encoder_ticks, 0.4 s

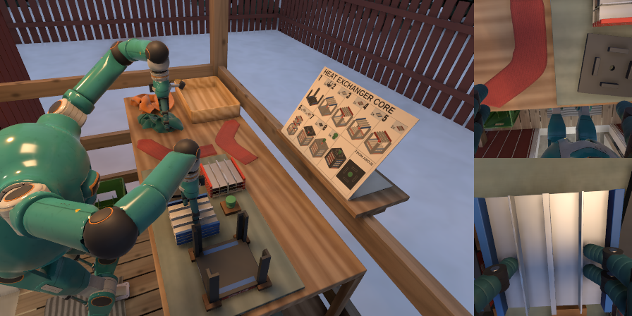R joints 129 75 -90 110 -72 85 144, 481 -195 81, 0 0 -100, -11 99 0, 67, tips 0 -45 146, 12 39 147, -12 39 147. L joints 146 68 -82 101 -56 102 -22, 439 142 245, 0 0 -100, 0 -100 0, 126, tips 0 75 145, 12 -74 147, -12 -74 147. Torso joints 380. Camera 436 -808 770, 23 75 -61, 96 -26 4
3518,2899,1028,3297,1232,3017,3691,67,0,-45,146,12,39,147,-12,39,147,3712,2825,1116,3197,1408,3209,1793,126,0,75,145,12,-74,147,-12,-74,147,380

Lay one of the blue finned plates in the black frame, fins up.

3514,2898,1027,3299,1228,3013,3692,48,0,-19,141,12,19,143,-12,19,143,3707,2844,1119,3202,1405,3216,1781,126,0,75,145,12,-74,147,-12,-74,147,380
